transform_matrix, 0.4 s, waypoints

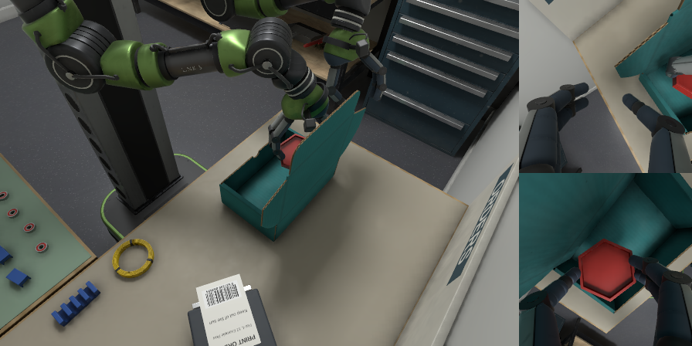R 550 71 927, 10 -9 -99, -69 -72 0, 71, tips 0 -44 145, 12 41 147, -12 48 147. L 592 221 995, 55 -4 -83, -54 -78 -32, 48, tips 0 33 145, 12 -32 147, -12 -32 146. Base. Camera 787 -359 1447, -39 48 -78, 76 65 2
right matrix: 0.716 -0.691 0.099 0.550 -0.685 -0.723 -0.093 0.071 0.136 -0.001 -0.991 0.927; gripper: 0.071; thumb: 0.000 -0.044 0.145; index: 0.012 0.041 0.147; middle: -0.012 0.048 0.147
left matrix: 0.635 -0.538 0.554 0.592 -0.626 -0.779 -0.038 0.221 0.452 -0.323 -0.831 0.995; gripper: 0.048; thumb: 0.000 0.033 0.145; index: 0.012 -0.032 0.147; middle: -0.012 -0.032 0.146
base: 0.000 0.000 0.000

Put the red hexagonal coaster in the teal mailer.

right matrix: 0.679 -0.728 0.093 0.550 -0.721 -0.686 -0.099 0.069 0.136 0.000 -0.991 0.881; gripper: 0.056; thumb: 0.000 -0.032 0.144; index: 0.012 0.034 0.146; middle: -0.012 0.033 0.146
left matrix: 0.635 -0.538 0.554 0.592 -0.627 -0.778 -0.037 0.221 0.452 -0.324 -0.831 0.995; index: 0.012 -0.033 0.147
